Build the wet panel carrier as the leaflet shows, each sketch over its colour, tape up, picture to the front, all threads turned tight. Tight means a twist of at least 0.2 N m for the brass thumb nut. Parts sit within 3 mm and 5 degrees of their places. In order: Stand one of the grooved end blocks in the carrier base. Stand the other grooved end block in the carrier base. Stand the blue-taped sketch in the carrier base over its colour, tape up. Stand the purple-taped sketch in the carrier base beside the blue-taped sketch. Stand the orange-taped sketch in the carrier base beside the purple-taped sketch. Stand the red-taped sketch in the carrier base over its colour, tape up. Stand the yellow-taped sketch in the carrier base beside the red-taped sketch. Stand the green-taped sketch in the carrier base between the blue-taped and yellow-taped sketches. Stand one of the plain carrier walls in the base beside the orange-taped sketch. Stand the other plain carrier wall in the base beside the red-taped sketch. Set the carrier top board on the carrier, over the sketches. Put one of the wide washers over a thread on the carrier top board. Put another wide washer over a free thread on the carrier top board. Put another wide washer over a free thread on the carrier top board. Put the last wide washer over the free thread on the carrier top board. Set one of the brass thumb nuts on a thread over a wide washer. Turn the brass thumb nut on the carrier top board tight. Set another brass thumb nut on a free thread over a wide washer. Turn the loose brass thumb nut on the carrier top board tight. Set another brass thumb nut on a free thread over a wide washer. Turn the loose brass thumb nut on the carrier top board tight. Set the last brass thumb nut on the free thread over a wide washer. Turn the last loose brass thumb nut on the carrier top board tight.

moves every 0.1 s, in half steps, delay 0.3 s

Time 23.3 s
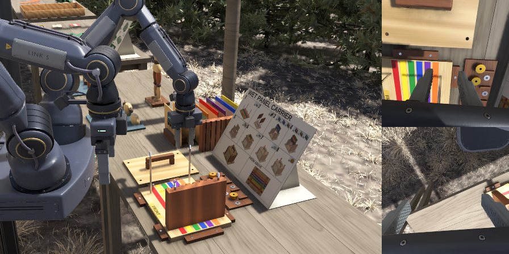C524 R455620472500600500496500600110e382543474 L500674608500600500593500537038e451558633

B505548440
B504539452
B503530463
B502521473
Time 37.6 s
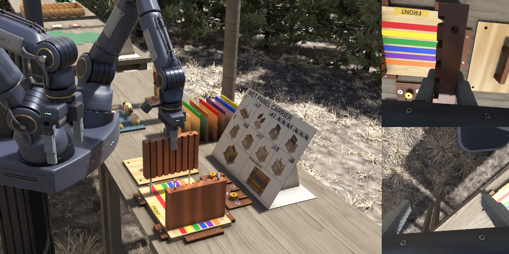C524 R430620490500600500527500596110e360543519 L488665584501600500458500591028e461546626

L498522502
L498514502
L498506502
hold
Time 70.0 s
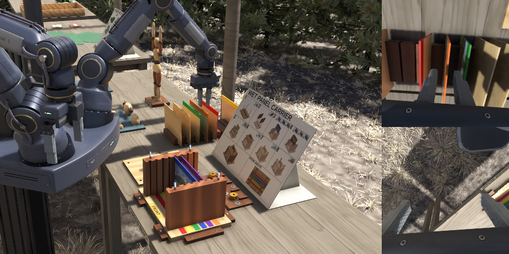C524 R430620490500600500527500596110e360543519 L517669694500600501409500459024e473555661

hold
L496502500
hold
L498500500500500498476
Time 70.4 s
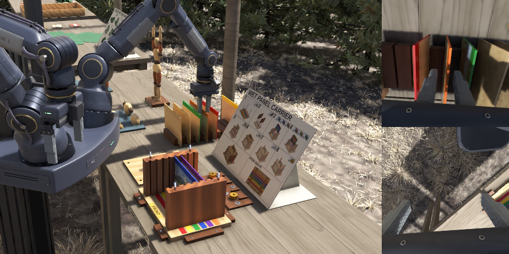C524 R430620491500600500527500596110e360543519 L517677694500600501409500459024e477559662

hold
L498498500
hold
hold
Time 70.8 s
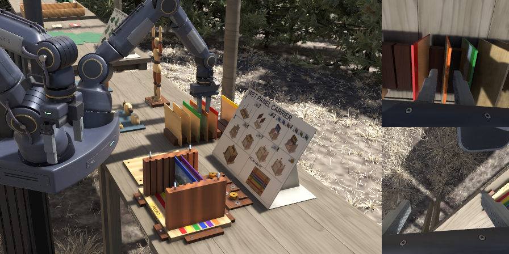C524 R430620490500600500527500596110e360543519 L517678694500600501409500459024e477559662

hold
hold
hold
hold
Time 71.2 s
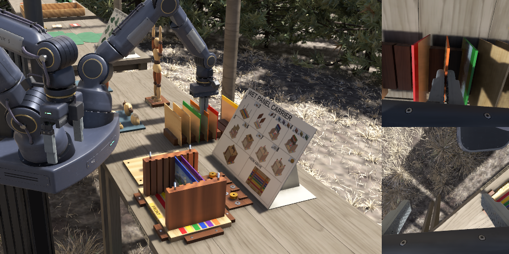C524 R430620490500600500527500596110e360543519 L517678694500600501409501459002e477559662

hold
L498486500
L498470500
L498448500
L496434500
L498418500
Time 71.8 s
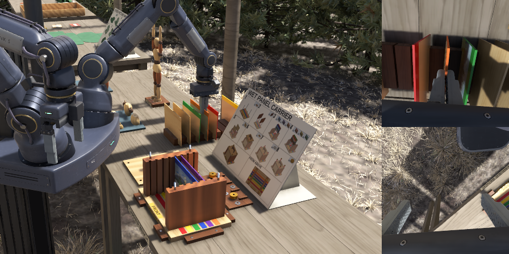C524 R430620491500600500527500596110e360543519 L517676694500600500409501459002e476559662

L498412498500502500500
L497406492500508500500
L497406482500516500500
L495410462500530500500
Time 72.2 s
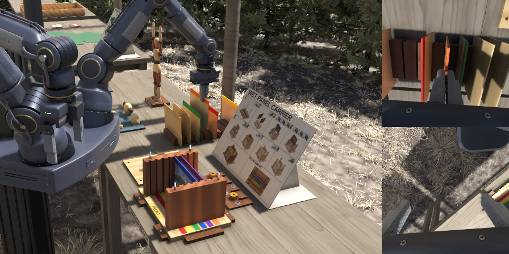C524 R430620491500600500527500596110e359543519 L517664694501600501409501459002e469552661

L492418438500546500500
L488436415500566500500
L489456397498580500500
L488476385498588500500
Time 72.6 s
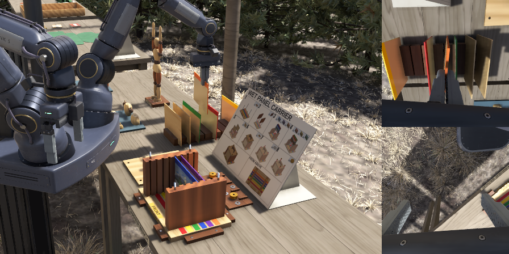C524 R430620491500600500527500596110e360543519 L516645690501600500405501470002e457544659

L485486381500592500500
L485490379500594500500
L485490375498598498500
L485490379498596498500
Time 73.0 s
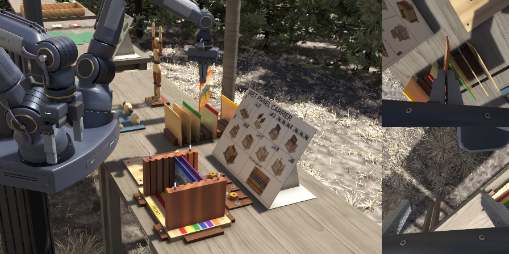C524 R430620490500600500527500596110e360543519 L514635669501600499403502525002e446539659

L485490377498596498500
L487490377500596498500
L485490377500596498500
L485490377498596496500
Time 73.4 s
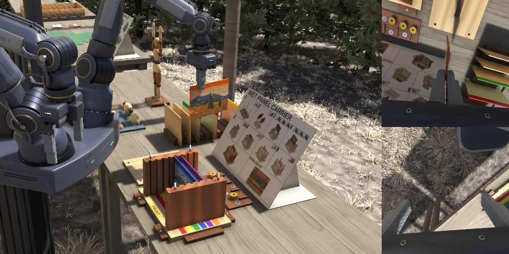C524 R430620490500600500527500596110e360543519 L511633640502600498449502586002e443538658

L485490377498598496500
L487490377500598496500
L487490381500594496500
L485490379500594496500
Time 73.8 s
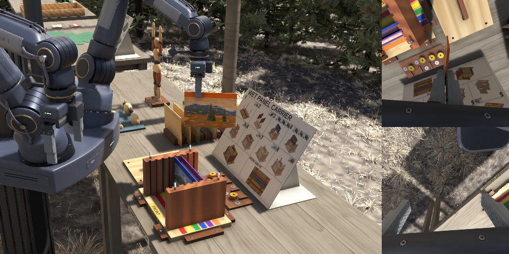C524 R430620490500600500527500596110e360543519 L509631614502600497517503599002e447538653

L486496383498592496500
L488524413498570496500
L492554448498542496500
L496558478500520498500
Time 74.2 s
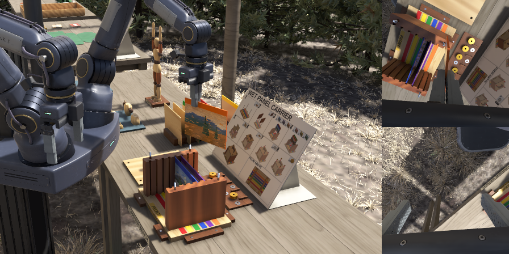C524 R430620490500600500527500596110e360543519 L506629588502600496576501565002e453540643

L498540496
L498518504
hold
hold
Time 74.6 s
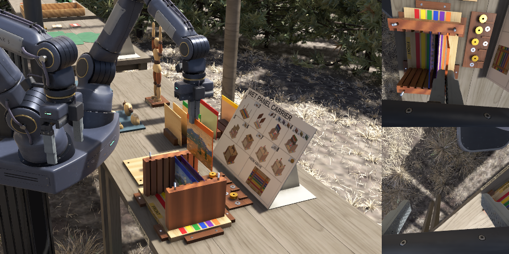C524 R430620490500600500527500596110e360543519 L505639578502600495591500541002e460544635

hold
hold
hold
L500498504
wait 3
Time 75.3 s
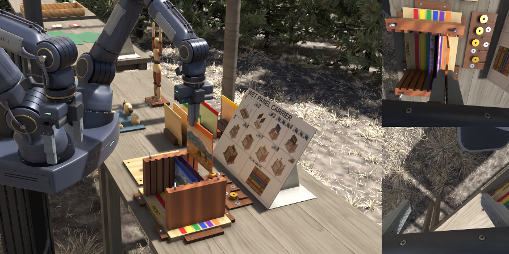C524 R430620490500600500527500596110e359543519 L505640578502600495591500542002e461544634

L498500502
L498502502
L498506502
L498510502
L496510504
L494508506
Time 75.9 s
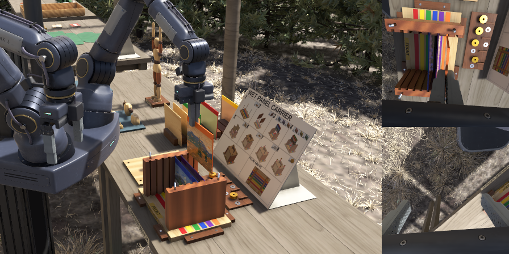C524 R430620490500600500527500596110e359543519 L505641578502600495591500542002e461544634

L495508508
L498508506
L498510504
L498510502504502502500
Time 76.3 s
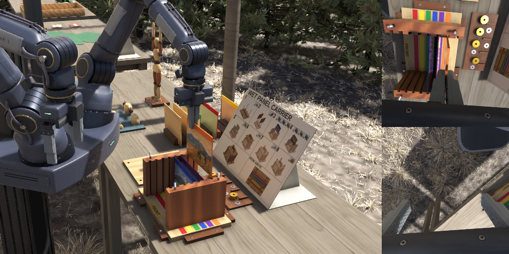C524 R430620490500600500527500596110e359543519 L505643578502600495591500542002e461545634

L498510500
L498498502500500500500
L496494504500500500500
hold
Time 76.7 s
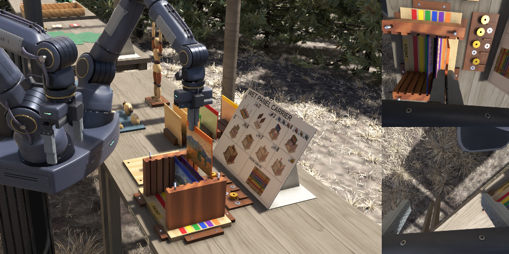C524 R430620490500600500527500596110e359543519 L505645579502600495591500542002e462545634

hold
L498500504
hold
hold
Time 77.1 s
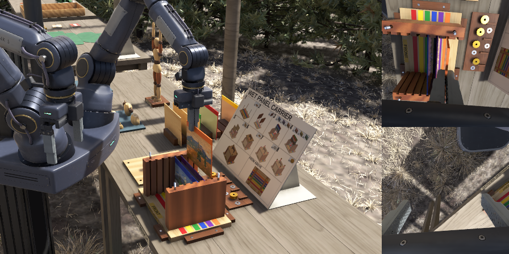C524 R430620490500600500527500596110e359543519 L505645579502600495591500541002e462545634

L496494504502500502500
L496486504
L498478502
L500476500
L500484500
L500492500
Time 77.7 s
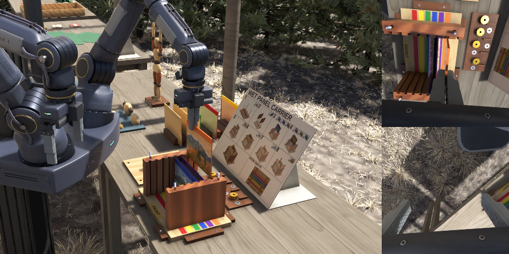C524 R430620490500600500527500596110e359543519 L505644579502600495591500541002e462545634

hold
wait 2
L500502500
L500506500498500498500
L498510502
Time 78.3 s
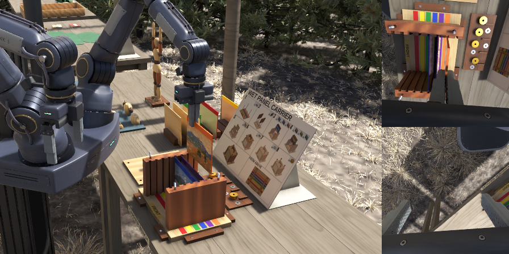C524 R430620490500600500527500596110e359543519 L505641578501600496591500541002e461545634

L496510504
L496508506
L496508506
L498508504
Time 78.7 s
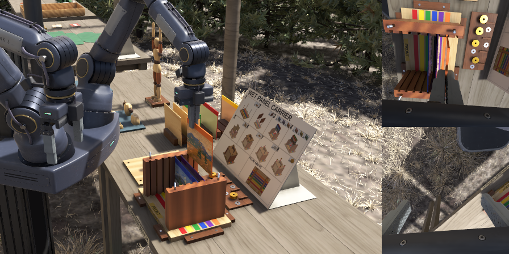C524 R430620490500600500527500596110e359543519 L505643578502600495591500541002e461545634

L498508504502500502500
L498508502504500502500
L498498502500500500500
L496494506502500500500
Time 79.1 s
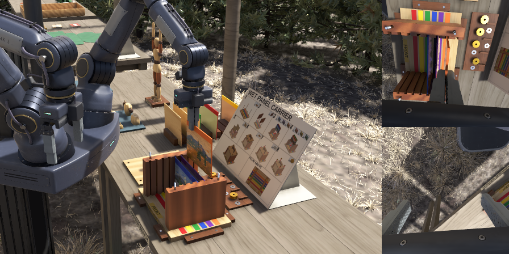C524 R430620490500600500527500596110e359543519 L505644579502600495591500541002e462545634

hold
hold
hold
hold
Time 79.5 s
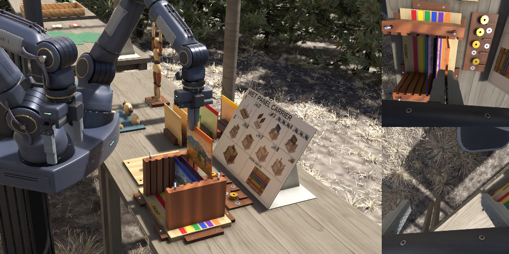C524 R430620490500600500527500596110e359543519 L505645579502600496591500541002e462545634

L496492506504500504500
L496486506
L498480504
L498480502
L498488500
